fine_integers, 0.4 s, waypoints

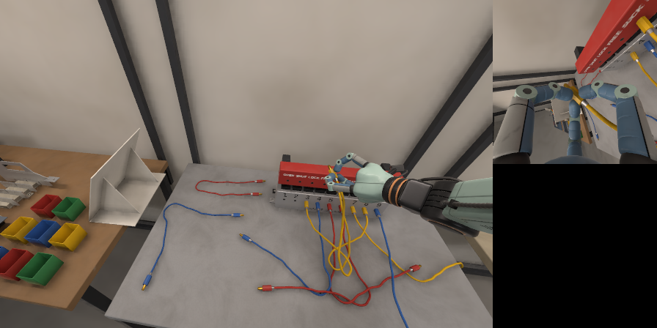R 490 40 1177, 72 55 -43, -56 9 -82, 12, tips 0 -12 130, 14 7 132, -13 7 131. Base. Camera 53 222 1565, 75 11 -66, 14 -99 0
48956,4031,117732,-15878,12638,-3091,1195,0,-1186,13046,1396,706,13185,-1257,706,13107,0,0,0

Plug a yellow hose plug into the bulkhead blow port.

52644,-8898,107930,-12883,17104,-2610,59,0,-1167,13136,90,400,12275,-257,601,12605,-21,0,0
